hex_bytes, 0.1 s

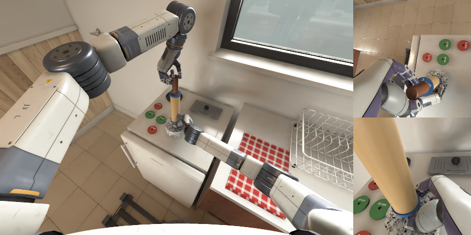R -3 643 516, -64 67 38, 51 0 86, 26, tips 15 25 125, 24 66 126, 6 67 125, -10 40 66, -22 39 60. L -9 345 517, 40 91 8, 89 -40 20, 27, tips 15 -25 125, 24 -66 126, 6 -67 126, -10 -40 66, -21 -39 59. Base. Head 0 49. Camera 715, 0 76 65, 100 0 0

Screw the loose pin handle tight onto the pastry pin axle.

800800800800800800EB57FF7D67FD800800800800800800800800800800800800800800800800800800E377FF8147FD8008008008017E27FF800800800800800800800800800800800
